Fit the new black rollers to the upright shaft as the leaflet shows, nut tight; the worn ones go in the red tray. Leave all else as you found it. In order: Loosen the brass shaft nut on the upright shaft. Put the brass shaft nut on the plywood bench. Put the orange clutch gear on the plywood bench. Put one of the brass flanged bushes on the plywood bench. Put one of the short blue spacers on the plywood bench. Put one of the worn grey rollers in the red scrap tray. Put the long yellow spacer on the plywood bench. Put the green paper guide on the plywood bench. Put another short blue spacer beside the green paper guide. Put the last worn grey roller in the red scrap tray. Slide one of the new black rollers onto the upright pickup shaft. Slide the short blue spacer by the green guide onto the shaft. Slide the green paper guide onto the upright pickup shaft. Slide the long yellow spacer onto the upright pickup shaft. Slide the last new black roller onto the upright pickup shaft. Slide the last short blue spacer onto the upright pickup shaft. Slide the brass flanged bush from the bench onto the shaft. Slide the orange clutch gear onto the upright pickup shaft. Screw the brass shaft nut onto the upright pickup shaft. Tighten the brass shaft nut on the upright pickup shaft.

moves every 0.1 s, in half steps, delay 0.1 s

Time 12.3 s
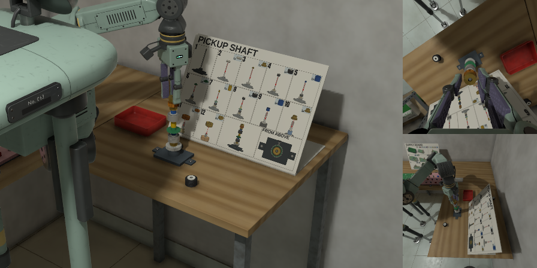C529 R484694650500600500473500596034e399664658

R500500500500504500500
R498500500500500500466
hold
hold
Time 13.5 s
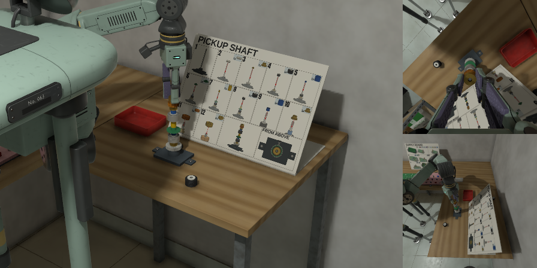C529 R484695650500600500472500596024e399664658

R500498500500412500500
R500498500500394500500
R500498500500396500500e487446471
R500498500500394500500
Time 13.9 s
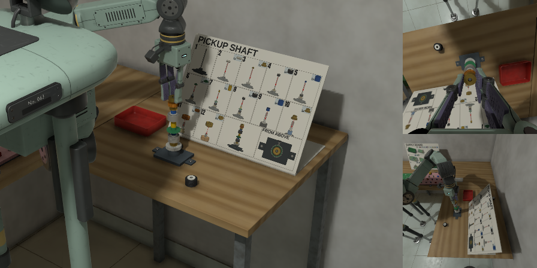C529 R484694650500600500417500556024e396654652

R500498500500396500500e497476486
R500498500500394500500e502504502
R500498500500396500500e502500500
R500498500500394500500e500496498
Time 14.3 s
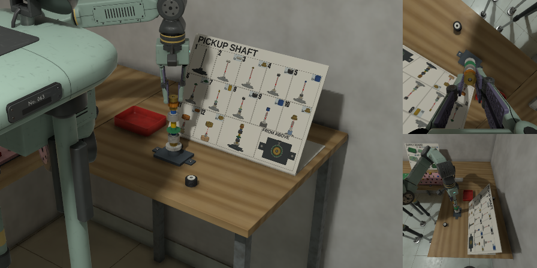C529 R484694650500600500402500481024e395651650

R500498500500392500500e500504504
R500498500500394500500e500500500
R500498500500394500500e500496498
R500498500500394500500e500506504
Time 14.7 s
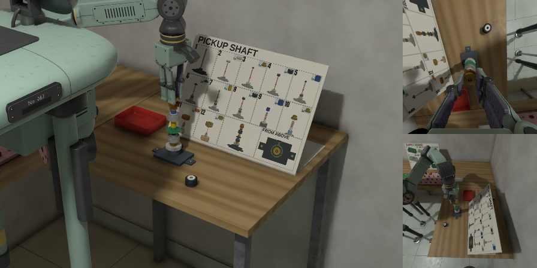C529 R484694650500600500446500416024e395650650

R500498498500396500500e500500500
R500498498500394500500e498494496
R500498498500394498500e498498498
R500498498500392498500e498500500
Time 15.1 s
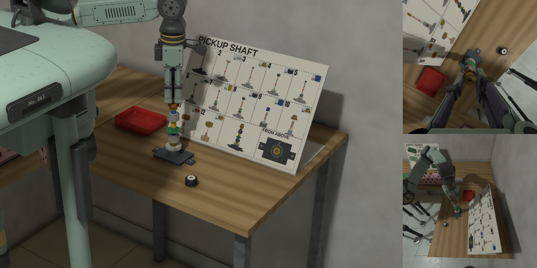C529 R484694650500600501521501402024e395650650

R500498498498394500500e500500500
R500498498498394500500e500500500
R500498498500392500500e500500500
R500498498500392500500e502502502
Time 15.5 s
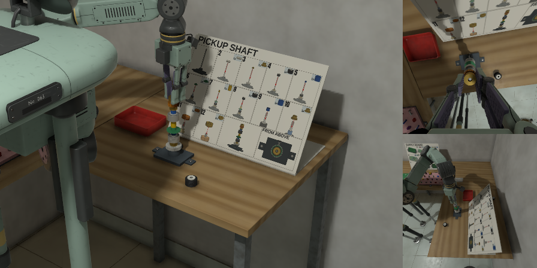C529 R484694650500600500585501448024e395650650

R500498498500396498500e500502500
R500498498500396498500e498500498
R500498498500392500500e500500500
R500498498498392498500e500500500
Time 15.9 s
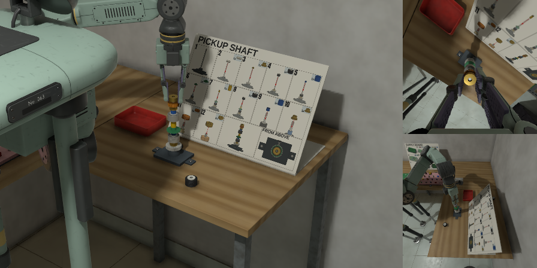C529 R484694650500600500594500533024e395650650

R500498498500396498500e497492494
R502498500500394500500e499488494
R502498500500400500510e499486492
R500498500500440500500
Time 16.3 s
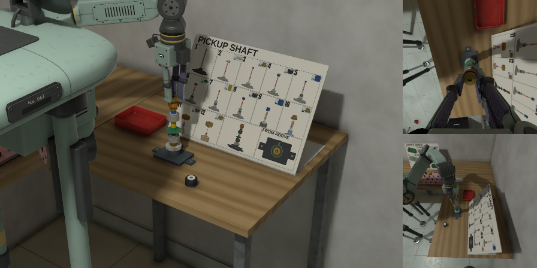C529 R484694650500600500553500585024e395648649

R500498500500478500500
hold
hold
hold
R500500500500544500500
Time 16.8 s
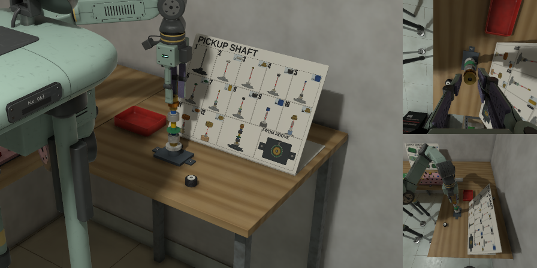C529 R484694650500600500544500590034e395647648

R500500500500588500500e509552531
R500502500500604500500
R500502500500606500500
R500500500500606500500e509526515
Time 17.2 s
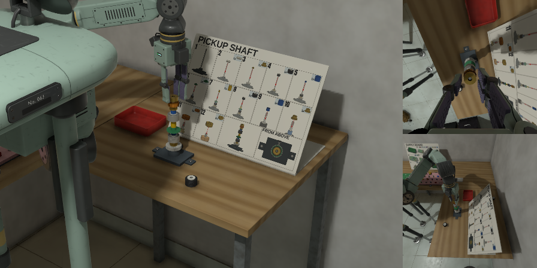C529 R484694650500600500592500539034e397658655

R500500500500606500500e502498500
R500500500502604500500e502498500
R500500500502608500500e500498498
R500502500500608500500e502504502
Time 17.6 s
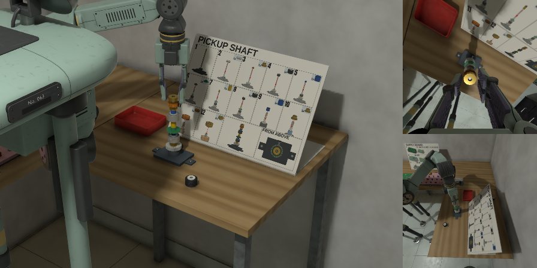C529 R484694650500600500592500461034e397659655

R500500500500606500500e500504502
R500500500500606500500e500498500
R500500500500606500500e502502502
R500500500500606500500e500500500
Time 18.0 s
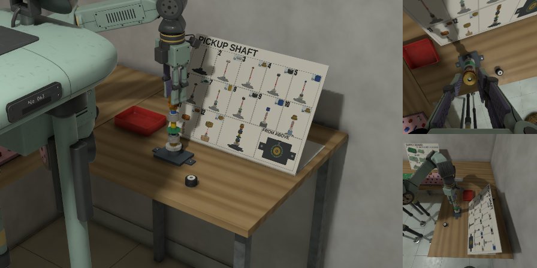C529 R484694649500600500536500407034e397659655

R500500500500606500500e500502500
R500500500500606500500e500500500
R500500500500606500500e498492496
R500500500502604500500e498496498
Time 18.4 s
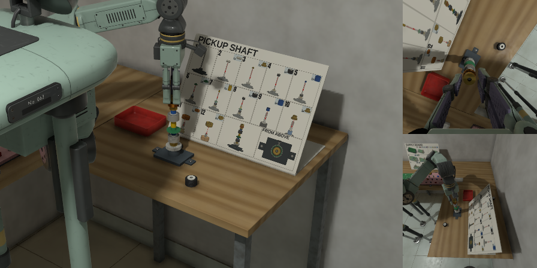C529 R484694650500600500468500405034e397659655

R500500500502606500500e500502500
R500502500500606500500e500500500
R500500500500606500500e502504502
R500500500500606500500e500500500
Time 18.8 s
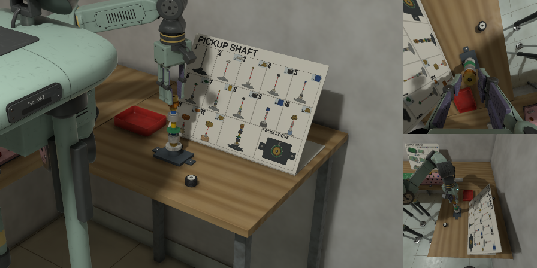C529 R484694650500600500410500457034e397659655

R500500500500604500500e502502502
R500500500500604500500e500500500
R500500500500606500500e500500500
R500500500500608500500e500496498
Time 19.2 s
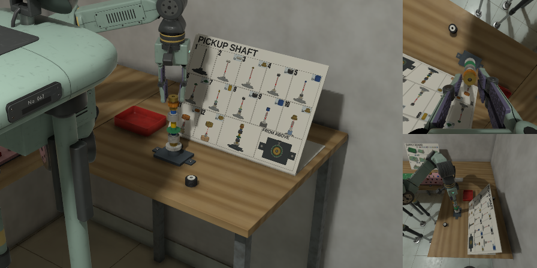C529 R484694650500600500406500534034e397659655

R500500500500604500500e500494498
R500502500500606500500
R500500500500598500500e509522511
R502500500500564500500
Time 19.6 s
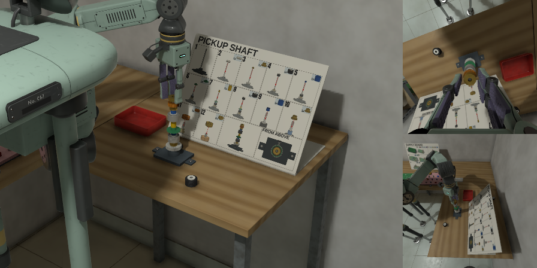C529 R484694650500600499466501594034e398662657

hold
R500500500
R500502500500500500466
hold
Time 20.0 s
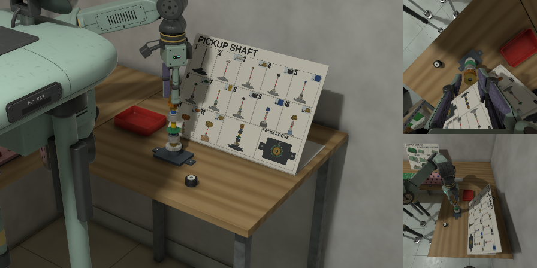C529 R484694650500600500475500597034e399662657

R500500500
hold
hold
hold
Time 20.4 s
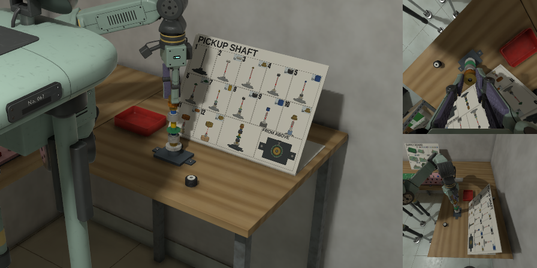C529 R484694650500600500475500597024e399662657

hold
hold
hold
hold
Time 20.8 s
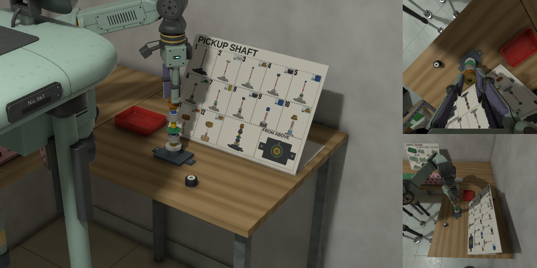C529 R484694650500600500475500597024e399662657

R500498500500454500500e489470485
R500498500500410500500
R500498500500398500500
R500498500500394500500
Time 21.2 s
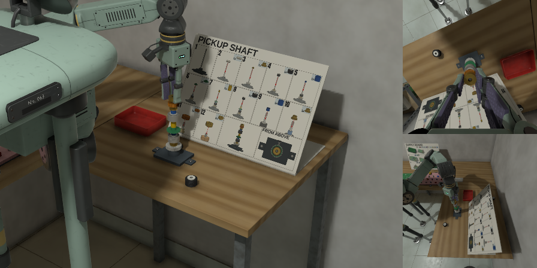C529 R484694650500600500430500571024e396655653

R500498500500394500500e492468481
R500498500500394500500e498494496
R500498500500396500500e500496498
R500498498500396500500e500496498
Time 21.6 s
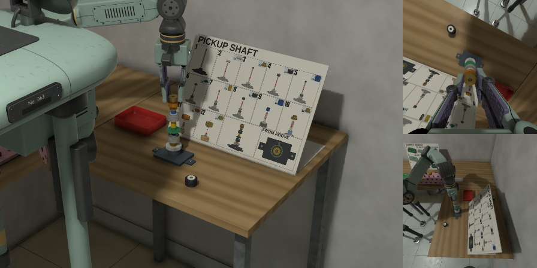C529 R484694650500600500400500499024e395651650

R500498498500396500500e502504502
R500498498498396500500e500498500
R500498498498392500500e500500500
R500498498500394500500e500506504
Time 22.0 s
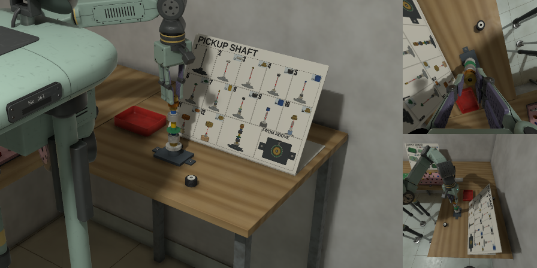C529 R484694650500600500431500428024e395650650

R500498498498394500500e500500500
R500498498498394500500e500498500
R500498498500394500500e502504502
R500498498498394500500e500498498
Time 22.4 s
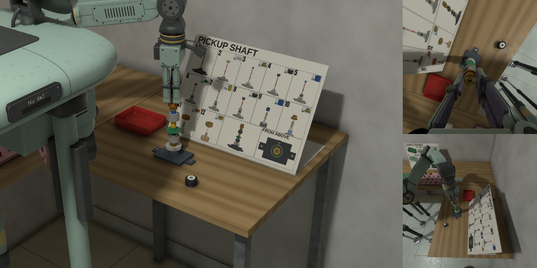C529 R484694650500600500512500401024e395651651

R500498498498392500500e500500500
R500498498500394500500e500506504
R502498498500394500500e500498500
R502498498498396500500e500500500
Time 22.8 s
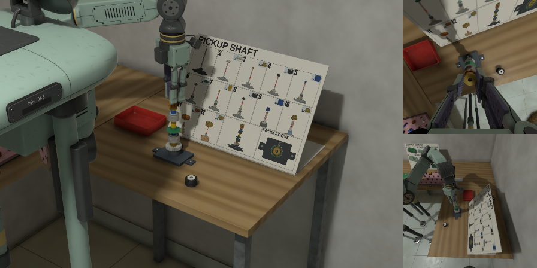C529 R484694650500600500580501440024e395650650

R502498498500394498500e498496496
R502498500500394500500e498496498
R502498500500394500500e500504504
R502498500500394498500e498500500
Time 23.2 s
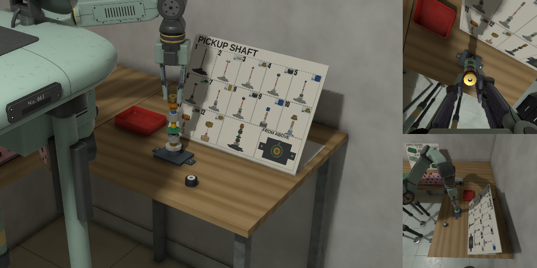C529 R484694650500600500600500506024e395650650

R502498500500396498500e498498498
R502498500500396500500e500506504
R502498500500392500500e497492494
R500498500500400498510
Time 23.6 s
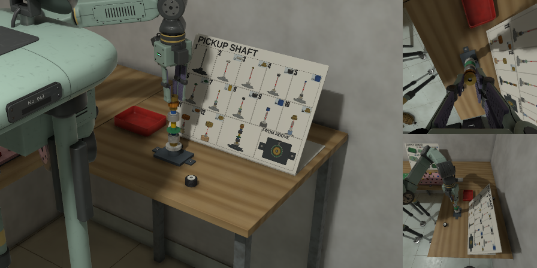C529 R484694649500600500566500575024e395649650

R500498500500438500500
R500498500500478500500
hold
hold
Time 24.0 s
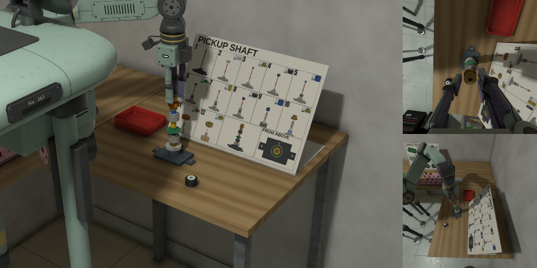C529 R484694649500600500543500590034e394645647

R500500500
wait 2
R500500500500544500500
R500500500500588500500e509550533
R500500500500606500500
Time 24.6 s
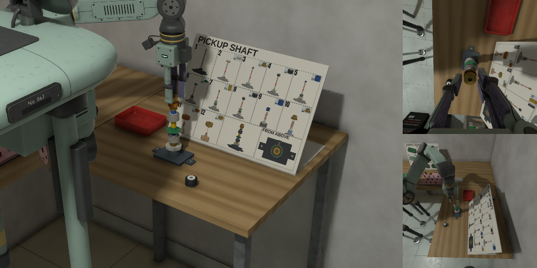C529 R484694649500600500562500579034e395650650

R500502500500606500500
R500502500500604500500
R500500500500604500500e509522511
R500500500502606500500e502500500
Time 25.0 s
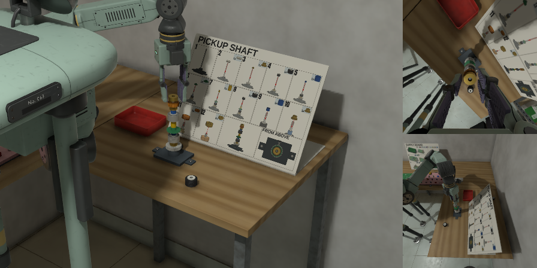C529 R484694650500600499600500501034e397660655

R500498500502606500500e500494498
R500500500500606500500e500494498
R500502500500604500500e500496498
R500500500500606500500e502504502
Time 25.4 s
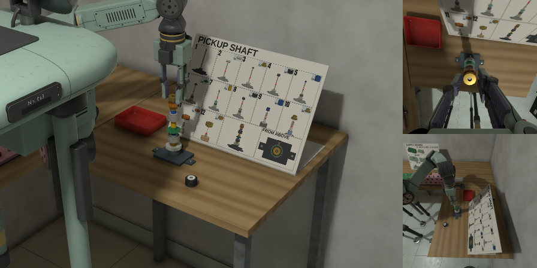C529 R484694649500600500570500429034e397659655

R500500500500604500500e500500500
R500500500500606500500e500502502
R500500500502604500500e498500500
R500500500500606500500e500500500
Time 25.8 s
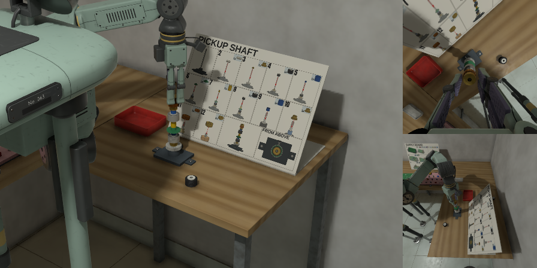C529 R484694649500600500509500400034e398659655

R500500500500606500500e502504502
R500500500500606500500e500500500
R500500500500604500500e495490494
R500500500500606500500e500500500
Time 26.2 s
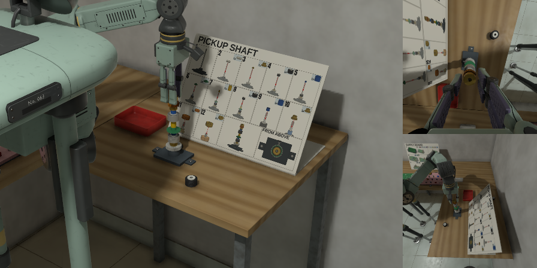C529 R484694649500600500428500431034e397658655

R500500500500604500500e500500500
R500500500500604500500e500504502
R500500500500606500500e500500500
R500500500500606500500e498498498
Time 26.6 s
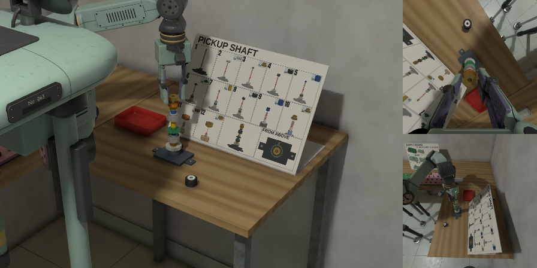C529 R484694649500600500400500493034e398659655

R500500500500604500500e500504502
R500500500500604500500e500500500
R502500500500606500500e500502502
R500500500500606500500e500502502
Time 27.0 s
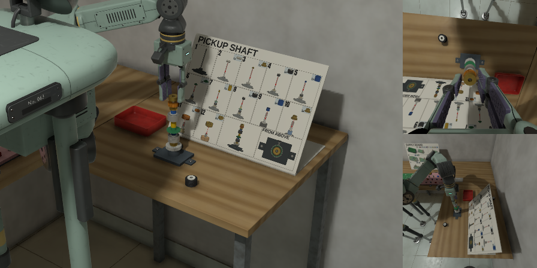C529 R484694650500600500425500566034e398659655

R500500500500600500500
R500500500500562500500e505518508
R500500500500522500500
hold
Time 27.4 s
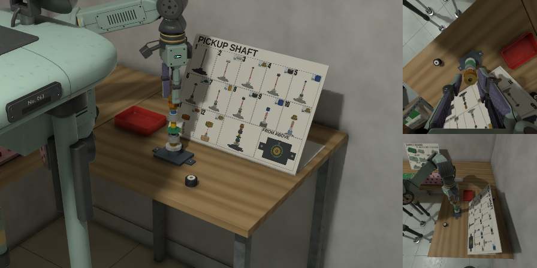C529 R484694650500600500473500596034e399662657

R500500500500500500466
hold
hold
hold
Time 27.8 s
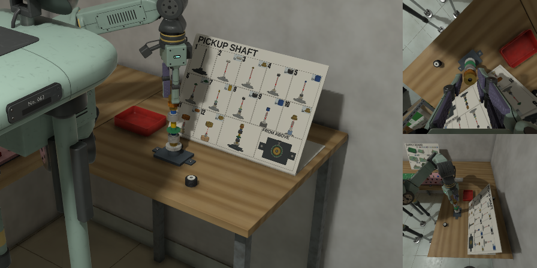C529 R484694650500600500473500596025e399662657

hold
hold
hold
hold
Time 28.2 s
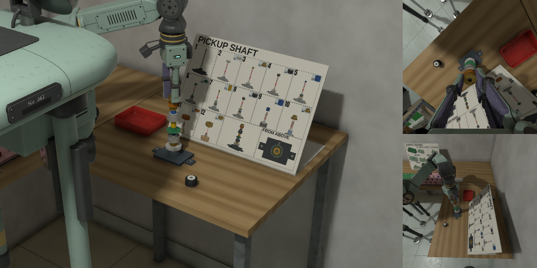C529 R484694650500600500473500596024e399662657

hold
hold
R500498500500456500500
R500498500500410500500
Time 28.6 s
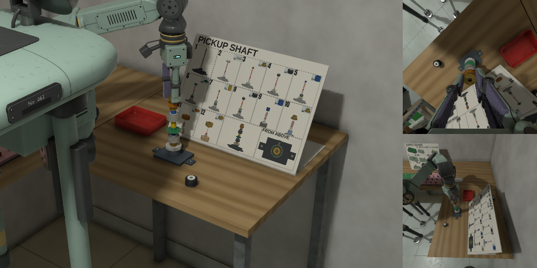C529 R484694650500600500452500588024e398660656

R500498500500394500500e483446471
R500498500500396500500
R500498500500394500500e492470483
R500498500500394500500e497484490
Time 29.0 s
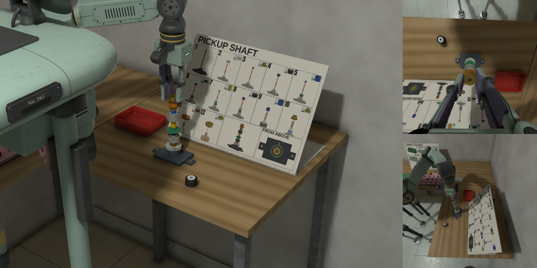C529 R484694650500600500404500528024e395651651

R500498498500394500500e498494496
R500498498500394500500e500506504
R500498498500396500500e500500500
R500498498500394500500e500496498
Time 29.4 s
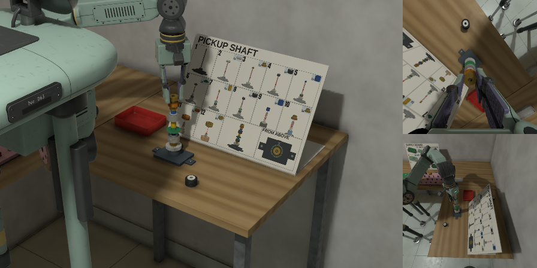C529 R484694650500600500408500460024e395650650

R500498498498394500500e500506504
R500498498498394500500e500500500
R500498498500396500500e500496498
R500498498500396500500e500506504
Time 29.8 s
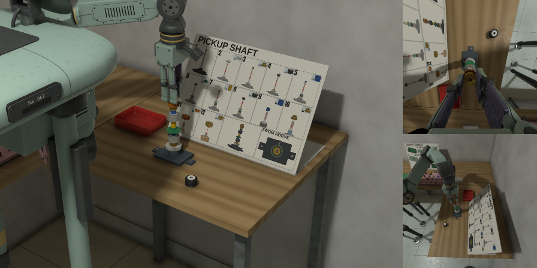C529 R484694650500600500465500406024e395650650

R500498498498396500500e500500500
R500498498498396500500e500496498
R500498498500394500500e500506504
R500498498500394500500e500500500
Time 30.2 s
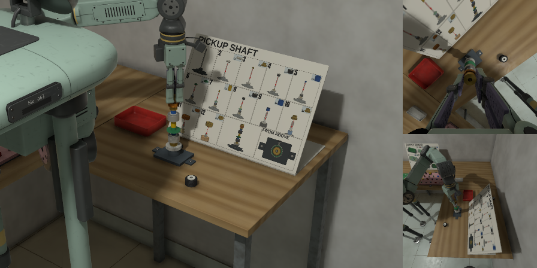C529 R484694650500600500551500414024e395650650

R500498498500392498500e500498498
R500498498500394500500e500506504
R502498500498396500500e500500500
R502498500498394498500e500498498
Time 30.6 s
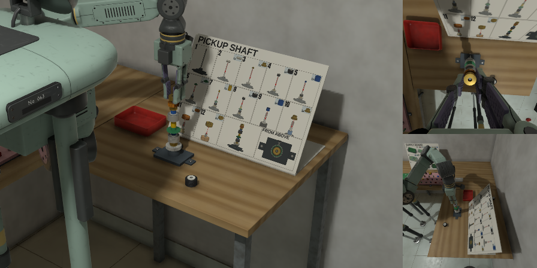C529 R484694650500600500597500476024e395650650

R500498500500392500500e500508504
R500498500500396500500e500500500
R500498500500396498500e498496496
R500498500500394500500e500496498
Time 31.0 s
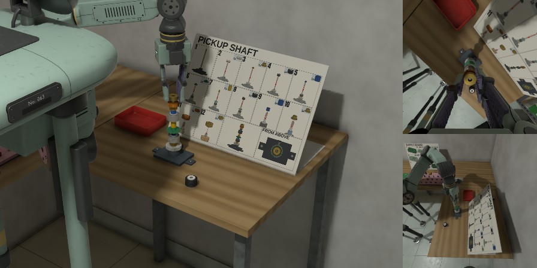C529 R484694650500600500590500544024e395650650

R500498500500394500500e499490494
R500498500500402500510
R500498500500438500500
R500498500500478500500
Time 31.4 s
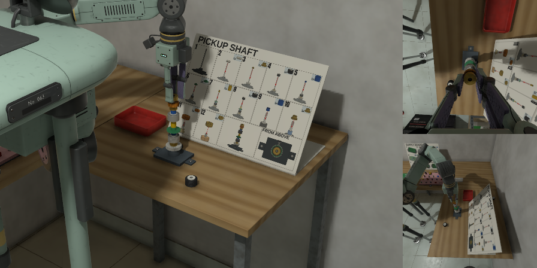C529 R484694649500600500543500590034e394645647

hold
hold
hold
R500500500500542500500e504528520
R500502500500586500500
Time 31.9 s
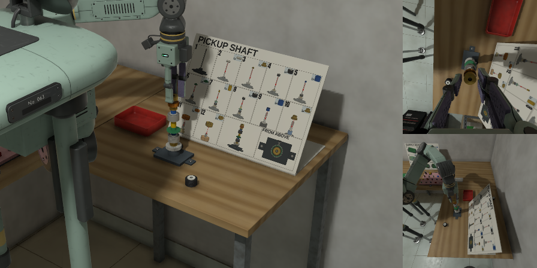C529 R484693649500600500546500589034e395648649

R500502500500600500500
R500500500502602500500
R500500500500604500500
R500502500500602500500e509524513
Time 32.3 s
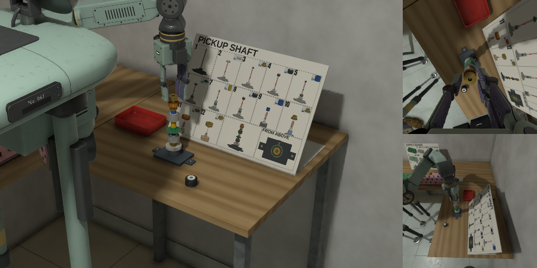C529 R484693649500600500594500533034e397658655

R500502500500602500500e502500500
R500498498502602500500e502500500
R500498500502604500500e500500500
R500500502500602500500e502502502
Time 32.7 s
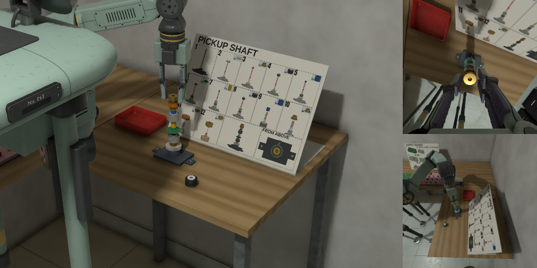C529 R484694649500600500590500457034e397659655

R500500500500600500500e500500500
R500500500500602500500e500496498
R500500500500604500500e502502502
R500500500500602500500e500500500
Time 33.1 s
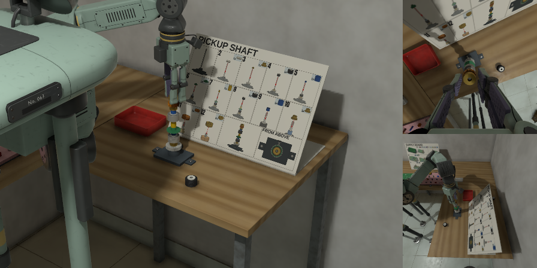C529 R484694650500600500535500406034e398659655

R500502500502602500500e500502500
R500500500502604500500e500500500
R500500500500602500500e500496498
R500500500500602500500e502504502
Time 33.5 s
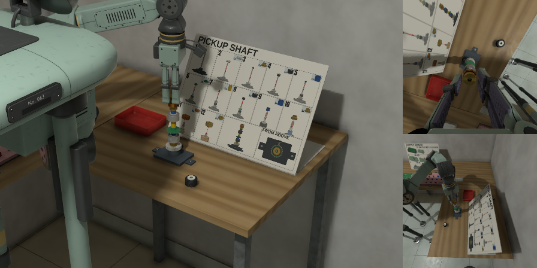C529 R484694650500600500460500408034e398659655

R500500500500604500500e500500500
R502500500500596500500e502502502
R500500500500560500500
R500500500500520500500
